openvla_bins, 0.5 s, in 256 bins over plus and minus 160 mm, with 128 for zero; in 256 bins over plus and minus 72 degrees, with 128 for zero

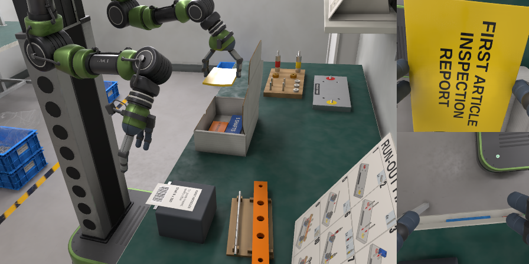R -167 59 903, -16 81 57, 30 -51 81, 86, tips 0 -53 145, 12 51 147, -12 51 147. L 87 -213 1253, 6 85 52, 95 11 -29, 100, tips 0 58 145, 12 -59 146, -12 -59 147. Base. Camera 1417, -7 -86 -51

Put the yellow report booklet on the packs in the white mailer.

127 128 128 128 128 128 175 128 128 128 128 128 128 128 128 128 127 128 128 128 128 128 172 128 128 128 128 128 128 128 128 128 110 60 128
